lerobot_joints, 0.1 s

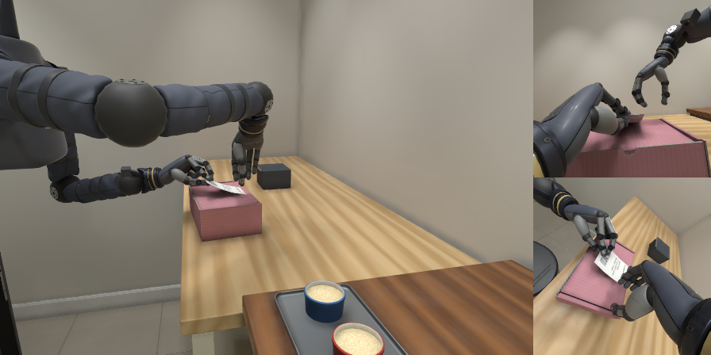R joints 79 35 -79 82 106 -70 -45, 557 -92 144, -5 -4 -100, 4 100 -4, 40, tips 15 19 124, 21 74 125, 4 74 125, -12 75 122, -27 77 109. L joints -6 12 -41 117 -79 -30 107, 482 -6 125, 79 -48 -39, -55 -27 -79, 0, tips 15 -39 124, 23 -49 125, 6 -54 123, -10 -42 57, -22 -42 52. Torso joints 718. Base. Camera 404 -914 357, 25 94 -25, 96 -26 0
{"right_j1.pos": 79.0, "right_j2.pos": 34.7, "right_j3.pos": -78.9, "right_j4.pos": 81.6, "right_j5.pos": 106.3, "right_j6.pos": -69.9, "right_j7.pos": -45.0, "right_grip.pos": 42, "right_thumb_x.pos": 15.3, "right_thumb_y.pos": 19.0, "right_thumb_z.pos": 124.5, "right_index_x.pos": 21.1, "right_index_y.pos": 74.2, "right_index_z.pos": 125.4, "right_middle_x.pos": 4.2, "right_middle_y.pos": 74.1, "right_middle_z.pos": 125.1, "right_ring_x.pos": -12.3, "right_ring_y.pos": 75.0, "right_ring_z.pos": 121.7, "right_little_x.pos": -27.4, "right_little_y.pos": 77.2, "right_little_z.pos": 109.2, "left_j1.pos": -5.7, "left_j2.pos": 12.0, "left_j3.pos": -41.0, "left_j4.pos": 116.7, "left_j5.pos": -78.9, "left_j6.pos": -30.1, "left_j7.pos": 106.7, "left_grip.pos": 0, "left_thumb_x.pos": 14.5, "left_thumb_y.pos": -39.1, "left_thumb_z.pos": 123.9, "left_index_x.pos": 23.0, "left_index_y.pos": -49.2, "left_index_z.pos": 125.2, "left_middle_x.pos": 5.9, "left_middle_y.pos": -54.3, "left_middle_z.pos": 123.4, "left_ring_x.pos": -9.9, "left_ring_y.pos": -42.4, "left_ring_z.pos": 57.5, "left_little_x.pos": -22.0, "left_little_y.pos": -41.8, "left_little_z.pos": 52.2, "t1.pos": 718.1, "forward.pos": 0.0, "left.pos": 0.0, "turn_left.pos": 0.0}

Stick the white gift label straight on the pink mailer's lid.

{"right_j1.pos": 78.3, "right_j2.pos": 30.7, "right_j3.pos": -79.4, "right_j4.pos": 81.6, "right_j5.pos": 103.8, "right_j6.pos": -67.7, "right_j7.pos": -41.4, "right_grip.pos": 42, "right_thumb_x.pos": 15.4, "right_thumb_y.pos": 19.0, "right_thumb_z.pos": 124.5, "right_index_x.pos": 21.1, "right_index_y.pos": 74.1, "right_index_z.pos": 125.4, "right_middle_x.pos": 4.2, "right_middle_y.pos": 74.1, "right_middle_z.pos": 125.2, "right_ring_x.pos": -12.3, "right_ring_y.pos": 74.8, "right_ring_z.pos": 121.7, "right_little_x.pos": -27.3, "right_little_y.pos": 77.1, "right_little_z.pos": 109.1, "left_j1.pos": -6.4, "left_j2.pos": 12.1, "left_j3.pos": -41.0, "left_j4.pos": 115.4, "left_j5.pos": -82.3, "left_j6.pos": -29.7, "left_j7.pos": 110.2, "left_grip.pos": 0, "left_thumb_x.pos": 15.8, "left_thumb_y.pos": -43.2, "left_thumb_z.pos": 122.9, "left_index_x.pos": 23.1, "left_index_y.pos": -50.5, "left_index_z.pos": 125.0, "left_middle_x.pos": 5.8, "left_middle_y.pos": -52.8, "left_middle_z.pos": 122.7, "left_ring_x.pos": -9.9, "left_ring_y.pos": -42.4, "left_ring_z.pos": 57.4, "left_little_x.pos": -21.4, "left_little_y.pos": -42.1, "left_little_z.pos": 51.5, "t1.pos": 718.1, "forward.pos": 0.0, "left.pos": 0.0, "turn_left.pos": 0.0}
